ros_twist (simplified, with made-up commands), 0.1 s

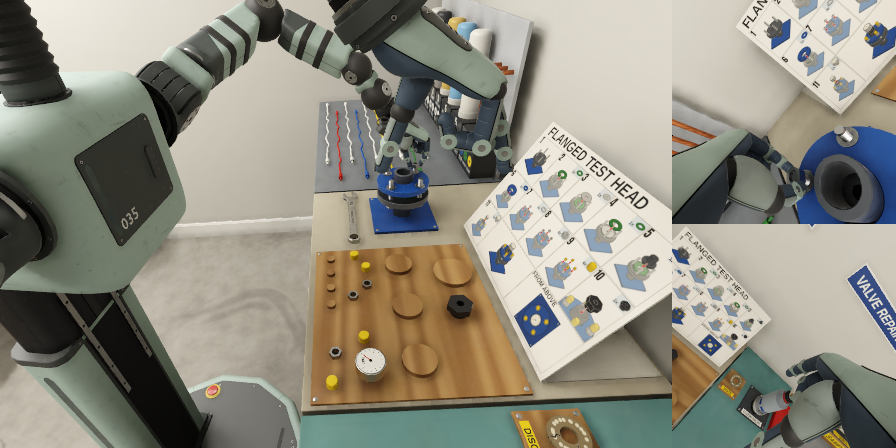R 508 -104 427, -1 0 -100, 100 1 -1, 61, tips 13 -11 103, 13 89 104, 5 37 62, -9 34 56. L 530 479 129, 1 0 -100, -98 -17 -1, 6, tips 14 -26 104, 13 -53 105, 5 -38 53, -8 -36 47. Base. Camera 464 -390 573, -14 79 -59, 99 13 -6

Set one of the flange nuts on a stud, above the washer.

right_twist: {linear: {x: 0.000, y: 0.000, z: 0.000}, angular: {x: 0.00, y: 0.00, z: 0.00}}
right_gripper: {position: 0.061}
right_thumb: {thumb_x: 0.000, thumb_y: 0.000, thumb_z: 0.000}
right_index: {index_x: 0.000, index_y: 0.000, index_z: 0.000}
right_middle: {middle_x: 0.000, middle_y: 0.000, middle_z: 0.000}
right_ring: {ring_x: 0.000, ring_y: 0.000, ring_z: 0.000}
left_twist: {linear: {x: 0.000, y: 0.000, z: 0.000}, angular: {x: 0.00, y: 0.00, z: 0.00}}
left_gripper: {position: 0.000}
left_thumb: {thumb_x: 0.000, thumb_y: 0.000, thumb_z: 0.000}
left_index: {index_x: 0.000, index_y: 0.000, index_z: 0.000}
left_middle: {middle_x: 0.000, middle_y: 0.000, middle_z: 0.000}
left_ring: {ring_x: 0.000, ring_y: 0.000, ring_z: 0.000}
cmd_vel: {linear: {x: 0.000, y: 0.000}, angular: {z: 0.00}}
